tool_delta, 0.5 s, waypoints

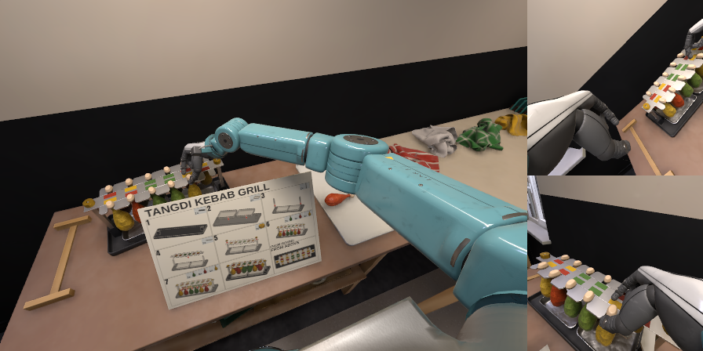R -228 452 443, -41 86 -29, -61 -3 79, 21, tips 15 22 124, 15 72 126, 6 44 71. L -502 296 214, 0 100 0, 34 0 -94, 20, tips 15 -22 124, 15 -71 126, 6 -43 74. Base. Head -20 46. Camera 630, 0 71 70, 100 0 0

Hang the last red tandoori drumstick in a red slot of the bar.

R499490465500499501499t500501500m500500502 L500500500500500500501t500500500i500500500m500500500 E501500
